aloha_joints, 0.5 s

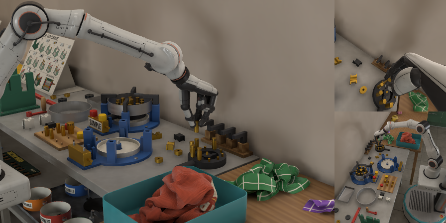R joints 30 29 85 22 39 -58, 727 -284 934, 6 1 -100, 100 -6 5, 4, tips 21 53 176, 34 79 178, 9 79 178, -14 61 80, -31 59 73. Torso joints 437. Base. Camera -455 -1437 1513, 64 70 -31, 74 -68 -1
[0.523, 0.505, 1.480, 0.388, 0.680, -1.020, 0.03, 0.021, 0.053, 0.176, 0.034, 0.079, 0.178, 0.009, 0.079, 0.178, -0.014, 0.061, 0.080, -0.031, 0.059, 0.073, 0.437, 0.000, 0.000, 0.000]

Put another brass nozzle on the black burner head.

[0.604, 0.794, 1.063, 0.376, 0.928, -1.257, 0.00, 0.023, 0.069, 0.171, 0.032, 0.069, 0.175, 0.009, 0.072, 0.174, -0.015, 0.060, 0.079, -0.030, 0.059, 0.073, 0.437, 0.000, 0.000, 0.000]
